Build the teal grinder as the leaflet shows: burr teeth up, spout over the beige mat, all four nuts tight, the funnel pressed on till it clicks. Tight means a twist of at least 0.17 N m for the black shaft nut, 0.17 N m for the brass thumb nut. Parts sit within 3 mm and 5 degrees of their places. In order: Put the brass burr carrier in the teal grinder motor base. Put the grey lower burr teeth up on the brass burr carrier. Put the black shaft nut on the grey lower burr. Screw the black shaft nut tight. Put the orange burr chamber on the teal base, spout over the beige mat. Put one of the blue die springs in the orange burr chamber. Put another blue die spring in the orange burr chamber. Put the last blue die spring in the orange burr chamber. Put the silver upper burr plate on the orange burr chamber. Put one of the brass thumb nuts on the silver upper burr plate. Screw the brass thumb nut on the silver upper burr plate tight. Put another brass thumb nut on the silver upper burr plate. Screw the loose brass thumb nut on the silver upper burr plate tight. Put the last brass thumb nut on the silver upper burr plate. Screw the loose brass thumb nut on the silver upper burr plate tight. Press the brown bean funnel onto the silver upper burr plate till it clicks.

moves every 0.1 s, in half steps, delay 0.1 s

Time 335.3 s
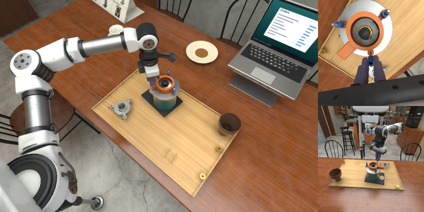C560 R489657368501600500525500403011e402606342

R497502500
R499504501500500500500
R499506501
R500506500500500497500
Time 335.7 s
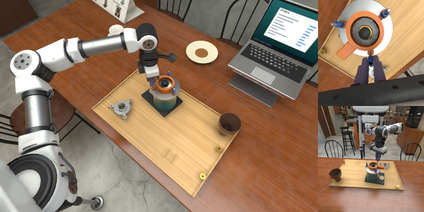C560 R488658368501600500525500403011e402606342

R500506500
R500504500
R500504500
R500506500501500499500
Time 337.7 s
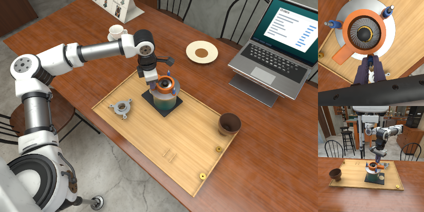C560 R489663368506600500525498403011e399610342

R500504500
R501504501500500497500
R503506500
R501508499
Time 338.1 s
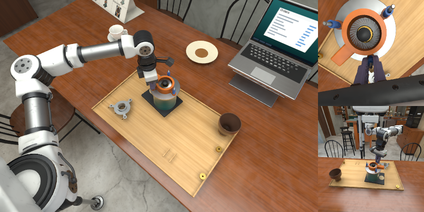C560 R489664368507600500525498403011e398611342

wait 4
R500506500
hold
R500500500500500500500
hold
hold
hold
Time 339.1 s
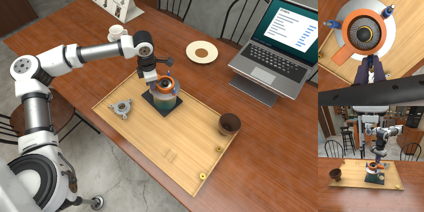C560 R489664368508600500525498403011e398611342

hold
R500502500500500500514
R500502500500500500509
hold
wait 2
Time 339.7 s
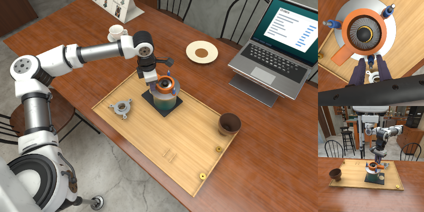C560 R489664368507600500525498403020e398611342

hold
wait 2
R500480500
R496466499500504500500
R473482495501528501500
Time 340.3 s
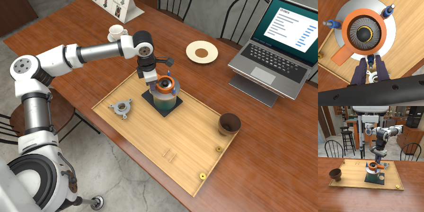C560 R489661368508600500524498403020e398609342

R445516490503556503500
R427542485503578503500
R418554482503586503500
R415560482503590503500
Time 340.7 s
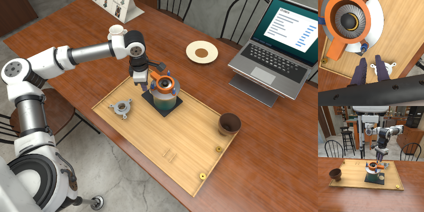C560 R477665365506600499482500402020e386615337

R418560482504590504540
R425556484503590506540
R434552487503588506540
R441548488503576503540
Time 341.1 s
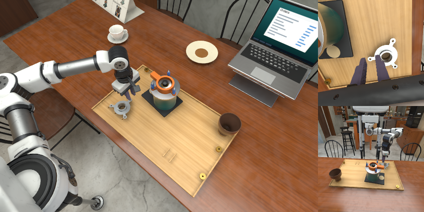C560 R461677361502600499426501432030e374623330

R448546490501560501528
R462542493501538501500
R476536496501520501500
R487520498500508500500
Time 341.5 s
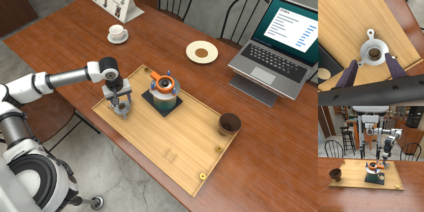C560 R451687360501600500407501464065e368627324

R494508500
hold
hold
hold
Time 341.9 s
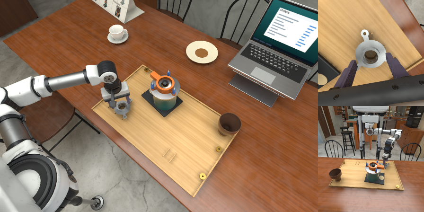C560 R450689359501600500406501466065e367628324

hold
R500512500
R501524501
R501530501
R500526500
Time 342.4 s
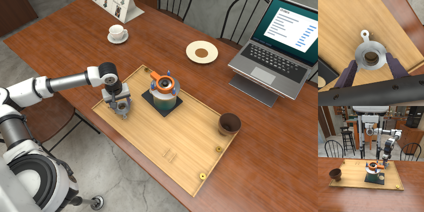C560 R450692360501600500406500466065e367629324

R500516500
hold
hold
R500500500501500501470
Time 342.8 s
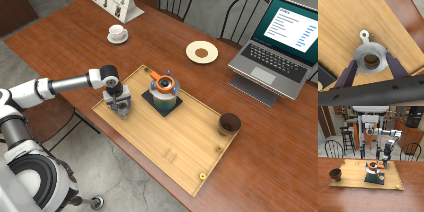C560 R450695360501600500406501466065e367630324

hold
hold
hold
hold
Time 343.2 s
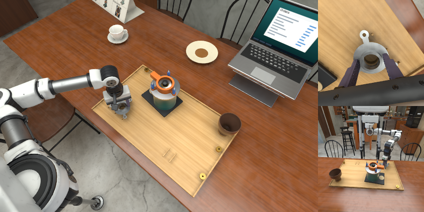C560 R450695360500600501406500466047e367630324

hold
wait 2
R501482499
R506462500
R518438504500496500500e514476514
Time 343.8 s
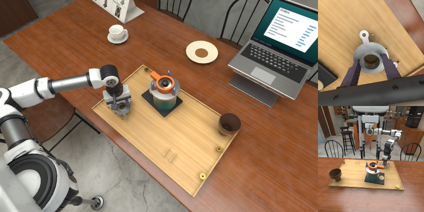C560 R451691360500600501406500466047e368628325

R532420507500490500500
R545408509500486500500
R549404510500486500500
R552402510500486500500
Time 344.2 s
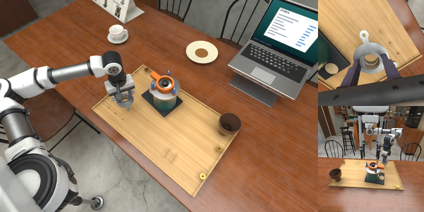C560 R459673361500600500409500458047e375620330

R554402512500486500500
R556404512500484500500
R561408511500484500500
R572418513500484500500
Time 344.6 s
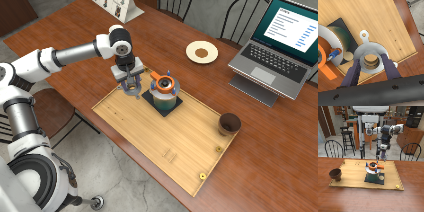C560 R471654364500600500414500448047e386609336

R582434518500482500500
R595462519500482500500
R600488519501484499500
R597510519501486499500
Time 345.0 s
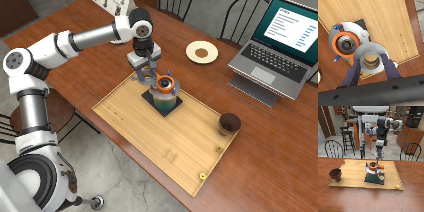C560 R490645368500600500422500438047e405602342

R582524518501486499500
R558530513500490500500
R532528507
R513518504
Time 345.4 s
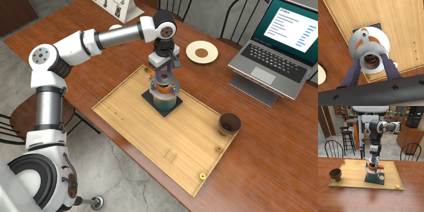C560 R503650371499600500426499433047e417604346

R501506501501500499500
hold
hold
hold
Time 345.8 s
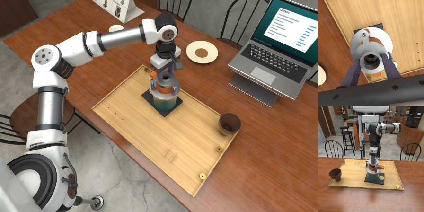C560 R503651371500600500426500433047e417604346

R499502501
R497506503
R499508501
R500508500
R500508500
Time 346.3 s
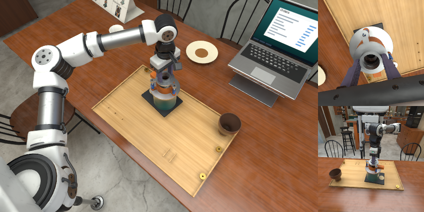C560 R503653371500600500426500433047e417605346

R500508500
R500510500
R500508500
R499508501
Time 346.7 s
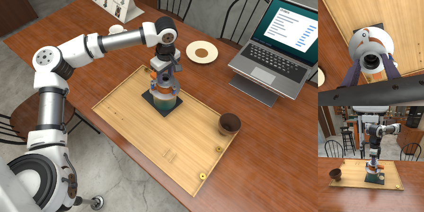C560 R503655371500600500426500433047e417606346

R499508501
R500508500
R500508500
hold
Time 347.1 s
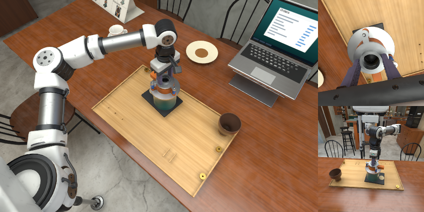C560 R503656371500600500426500433047e417607346

hold
R500498500
hold
hold
hold
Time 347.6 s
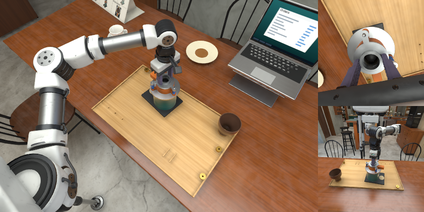C560 R503657371500600500426500433047e417607346

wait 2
R499498501499500499500
R499498501497500494500
R499498501496500493500
R499502501
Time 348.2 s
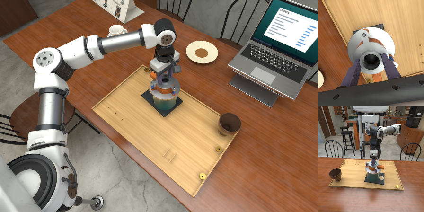C560 R503656371503600498426501433047e415608346

R499506501
R500508500
hold
R499508501
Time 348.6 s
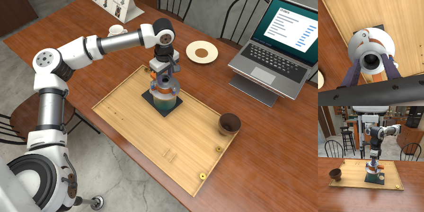C560 R503657371503600498426500433047e416608346

hold
R500498500500500500500
hold
R499498501
R499498501
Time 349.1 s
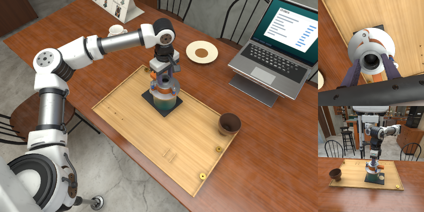C560 R503657371503600497426500433047e416608346

hold
hold
R499498501501500499500
R499498501499500496500
R499498501496500493500
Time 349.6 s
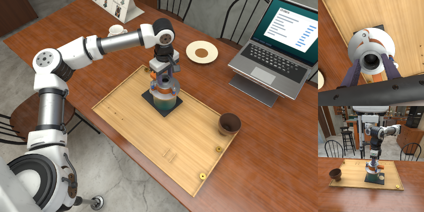C560 R503656371504600497426501433047e415609346

hold
R501502501
R500504503
hold
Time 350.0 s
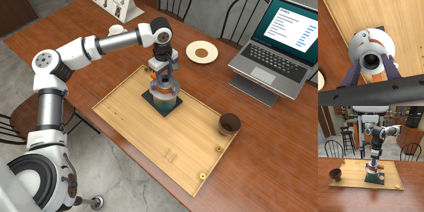C560 R503656371506600495426501433047e414609346

R499502501
hold
R500502500501502499500
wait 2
R500502500501500499500
R501502501
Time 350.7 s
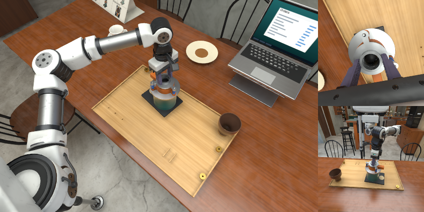C560 R503656371506600495426501433047e414609346

R501502501501498499500
hold
R499502501501500499500
R499504501
R499508501
hold
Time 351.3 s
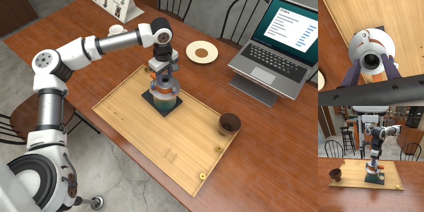C560 R503656371506600496426501433047e414609346

hold
R501506501500500497500
R501506501497500494500
hold
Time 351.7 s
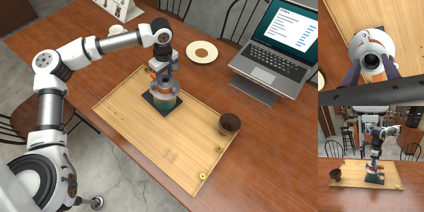C560 R503657371506600495426501433047e414610346

R503508503499500496500
hold
R500508503
R500508503503498497500
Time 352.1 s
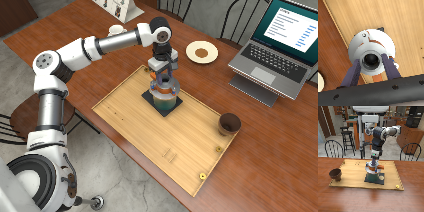C560 R503657371507599493425501433047e414611347

hold
R500508500503500497500
hold
R501508499501502499500
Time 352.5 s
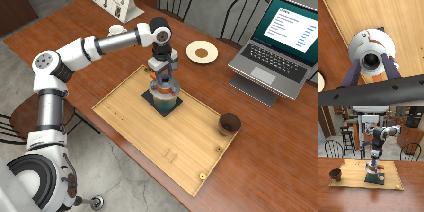C560 R503657371508599493425502433047e413611346

R503504500500500500500
hold
R501504501500498500500
hold
hold
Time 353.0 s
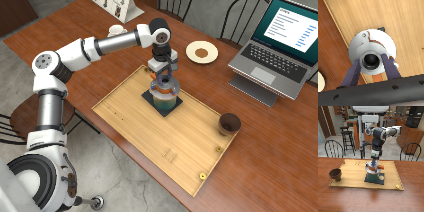C560 R503657371509599494426502433047e413611346

hold
R501508501
R501510501
hold
R501500501
R501500501500500500500
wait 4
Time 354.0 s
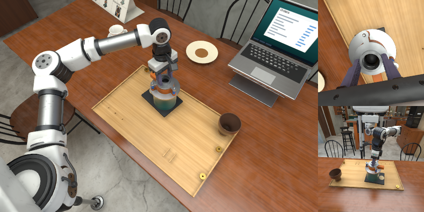C560 R503657371508599494426502433047e413611346

R500498500
hold
hold
hold
hold
R500500500500500500514
R500500500500500500508
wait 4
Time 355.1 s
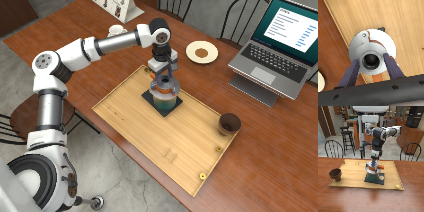C560 R503657371508599494426502433055e413611346

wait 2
R500484503
R497466508500496500500
R484458532501476501500
R471462559501454504500
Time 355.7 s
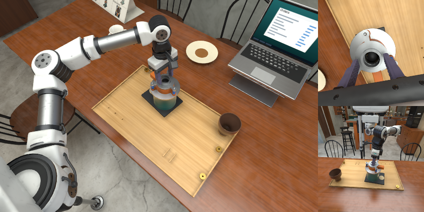C560 R502653373509599494427502431055e413608346

R460482582501442504500
R455502591501438504500
R455526591501430504500
R458540586500422506485
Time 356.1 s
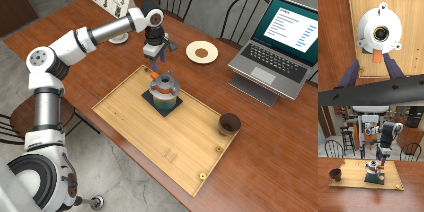C560 R494650390507600498462501407055e413606345

R458552583500420506500
R458560583499422504500
R461568580499422504500
R464574575500422506500
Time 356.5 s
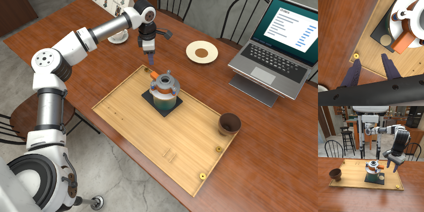C560 R485661407504600500518499402040e416611347

R468584562500426506500
R474590551500436506500
R483594537500450503500
R490588524499464501500
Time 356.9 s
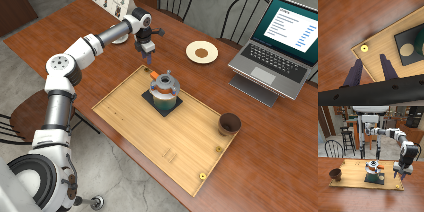C560 R478679419500600500563500423040e422619349

R494570511500476500500
R500548503501486501500
R500524500501494501500
R501508499500498500500
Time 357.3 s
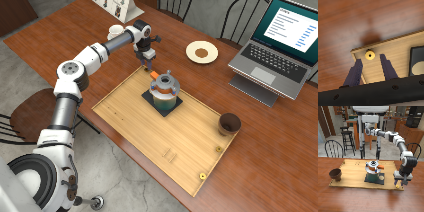C560 R477692421500600500575500434040e424625349

hold
R500500500
R500502500
R500514503
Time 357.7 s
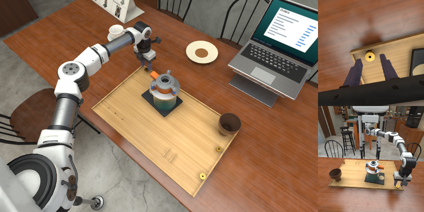C560 R477692421500600500575500434040e424625349

R499526504
R499532504
R499530501
R500520500
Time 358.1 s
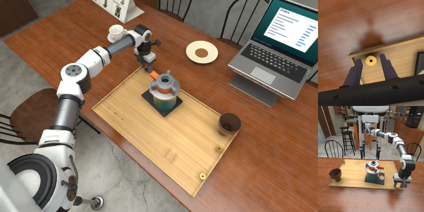C560 R477698422500600500575500434040e425628349

hold
hold
R500498500500500500477
hold
hold
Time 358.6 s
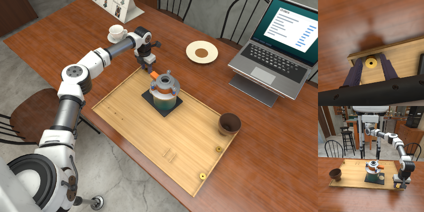C560 R477699422500600500575500434040e425629349

hold
hold
hold
hold
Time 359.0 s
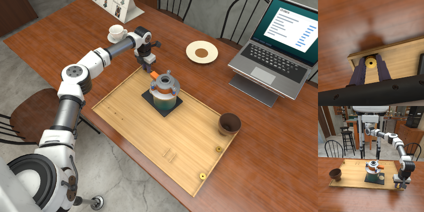C560 R477699422500600500575500434023e425629349

hold
R500500500500500500493
hold
R500500500500500500504
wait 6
R500484497
R501464493500496500500
R504442476500474500500
R509430458500450500500
R513422442500434500500
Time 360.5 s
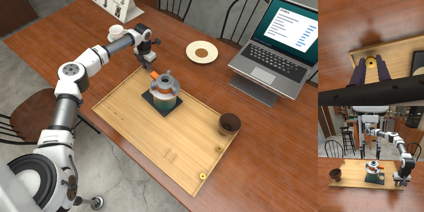C560 R478691419500600500583500444023e420622349

R513416434499426501500
R513414431497422500500
R515414429497422500500
R516416431497422500500
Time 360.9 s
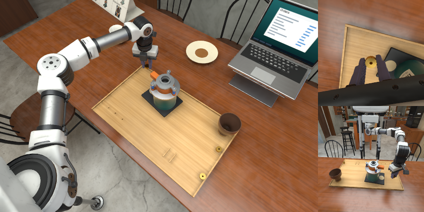C560 R481673405500600500600500494023e411610346

R518418429499420501500
R516422431499418501500
R515430429499416501500
R515440424499424499500e485464484
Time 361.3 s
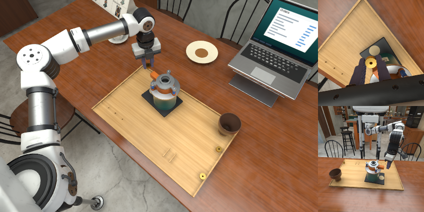C560 R484657391500600500587500549023e408597341

R519450417499432499500e480484488
R519472417497434500500e484502496
R518492427499438501500e489508500
R513512448499454501500e493510501
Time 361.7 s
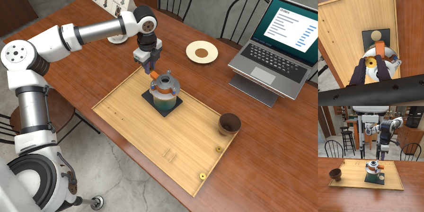C560 R488649374500600500552500585023e404596340

R507522470500474500500
R503518486499490499500
hold
hold
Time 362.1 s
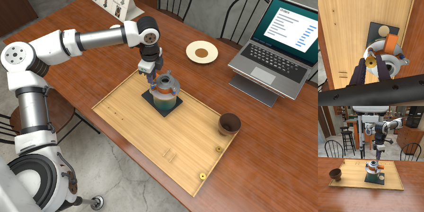C560 R489652368500600500537500593023e403597340

hold
hold
R499504501
R497508503
R499510501
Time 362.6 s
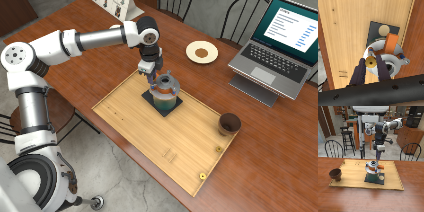C560 R489652368501600500538500593023e403597340

R500508500
R500508500
R500508500
R500510500
